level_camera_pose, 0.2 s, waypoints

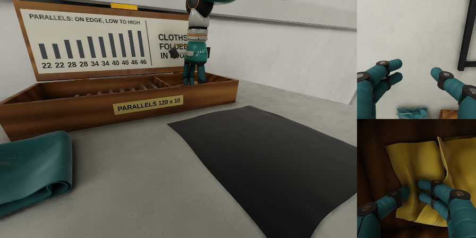R 49 132 486, -3 100 3, -42 -4 91, 13, tips 0 -19 145, 12 10 146, -12 11 146. L -493 14 10, -1 100 1, -43 -1 90, 44, tips 0 31 146, 12 -30 147, -12 -30 146. Base. Head -25 26. Camera 160, 0 44 90, 100 0 0
R512533372497600503458496591013t500500500i500500500m500500500 L377503253499600501457499590044t500500500i500500500m500500500 B500500500 E500500

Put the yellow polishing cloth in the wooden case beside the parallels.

R512533371497600503458496591034t500489501i500516501m500515501 L377504253501600502457499590044
